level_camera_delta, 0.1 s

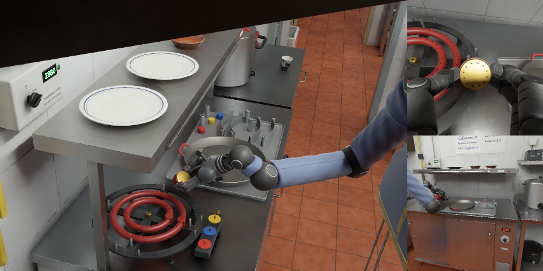R -14 942 1276, -65 64 40, 42 -13 90, 54, tips 0 -38 176, 15 38 178, -15 38 178. Base. Camera 1070, 3 51 86, 100 -5 0

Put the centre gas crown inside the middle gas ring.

R481496476497493502485t500512497i500490498m500490498 B500500500
